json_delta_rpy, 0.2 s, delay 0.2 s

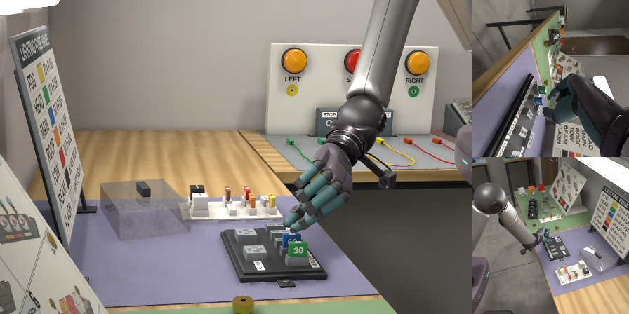R 449 386 915, 68 33 -66, -33 94 12, 8, tips 15 30 124, 15 63 126, 7 44 74, -10 40 66, -21 39 60. Camera 407 1306 1231, 14 -96 -23, -99 -15 3

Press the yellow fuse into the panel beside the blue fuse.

{"arm": {"position": {"x": 1.4, "y": -3.4, "z": 5.3}, "rotation": {"roll": -0.1, "pitch": 0.1, "yaw": -3.0}, "index": {"index_x": 0.1, "index_y": 1.2, "index_z": -1.0}}}
